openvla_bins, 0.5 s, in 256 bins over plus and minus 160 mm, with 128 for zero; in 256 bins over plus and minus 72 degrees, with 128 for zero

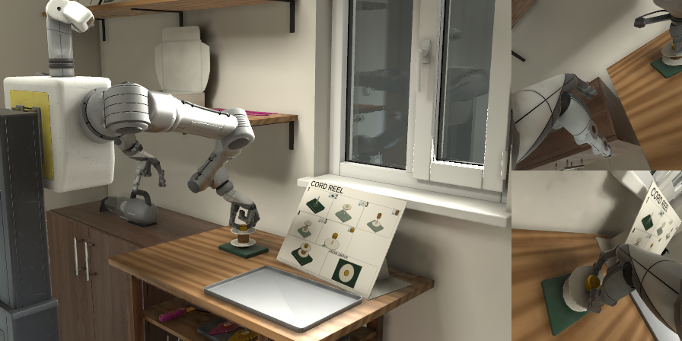R -42 204 2065, -1 98 19, 99 3 -10, 12, tips 16 30 121, 28 67 122, 7 49 68, -12 47 60. L -385 56 2133, 0 98 19, -61 15 -78, 104, tips 9 11 133, 26 -112 135, 7 -113 135, -11 -43 71. Base. Camera 673, -1 -98 -19

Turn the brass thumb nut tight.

128 128 128 128 128 128 31 126 109 134 133 143 136 128 128 128 128 128 128 128 128 128 128 128 128 255 128 128 128 128 128 128 128 128 128 128 128 128 128 128 128
